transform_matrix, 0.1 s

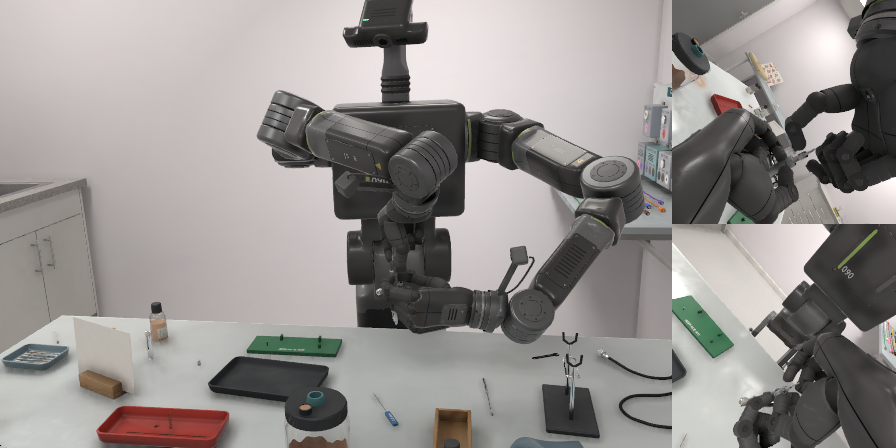R 440 -30 193, -10 -1 -100, -98 -17 10, 7, tips 17 31 106, 18 63 108, 6 44 74, -10 40 66, -22 39 60. L 437 -39 176, -65 -73 21, -75 67 2, 0, tips 18 -36 106, 19 -55 108, 7 -45 62, -11 -43 55, -23 -42 51. Base. Camera 1378 -72 502, -97 -5 -24, -4 100 -4
right matrix: 0.175 -0.980 -0.099 0.440 -0.985 -0.175 -0.015 -0.030 -0.003 0.100 -0.995 0.193; gripper: 0.007; thumb: 0.017 0.031 0.106; index: 0.018 0.063 0.108; middle: 0.006 0.044 0.074; ring: -0.010 0.040 0.066; little: -0.022 0.039 0.060
left matrix: 0.158 -0.745 -0.647 0.437 0.146 0.666 -0.731 -0.039 0.976 0.021 0.215 0.176; gripper: 0.000; thumb: 0.018 -0.036 0.106; index: 0.019 -0.055 0.108; middle: 0.007 -0.045 0.062; ring: -0.011 -0.043 0.055; little: -0.023 -0.042 0.051
base: 0.000 0.000 0.000

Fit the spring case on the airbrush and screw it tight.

right matrix: 0.171 -0.981 -0.095 0.440 -0.985 -0.170 -0.017 -0.030 0.000 0.096 -0.995 0.193; gripper: 0.006; thumb: 0.017 0.033 0.106; index: 0.018 0.060 0.108; little: -0.021 0.039 0.059
left matrix: 0.158 -0.745 -0.648 0.437 0.145 0.666 -0.732 -0.040 0.977 0.022 0.213 0.177; thumb: 0.020 -0.055 0.095; index: 0.024 -0.035 0.090; little: -0.022 -0.042 0.050
